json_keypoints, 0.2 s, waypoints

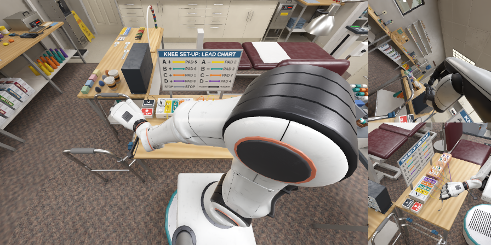R 442 463 323, 64 32 -70, 32 71 62, 0, tips 26 53 155, 26 79 157, 9 64 89, -15 61 79, -32 59 72. Base. Head 0 54. Camera 13 158 858, 58 0 -81, 0 -100 0
{"arm": {"points": [364.9, 424.6, 406.5, 439.0, 455.7, 316.8, 445.4, 469.9, 329.3], "thumb": [25.7, 53.3, 154.8], "index": [26.0, 79.0, 156.7], "middle": [9.4, 63.9, 88.8], "ring": [-14.5, 61.3, 78.7], "little": [-31.6, 59.2, 71.6]}, "base": [0.0, 0.0, 0.000], "head": [0.001, 0.951]}

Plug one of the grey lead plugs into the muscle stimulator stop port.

{"arm": {"points": [364.8, 424.5, 406.6, 439.0, 455.6, 317.0, 445.4, 469.9, 329.5], "thumb": [28.5, 63.5, 149.5], "index": [27.6, 70.9, 152.1], "middle": [9.3, 64.3, 88.1], "ring": [-14.8, 62.3, 78.3], "little": [-30.8, 59.1, 72.2]}}
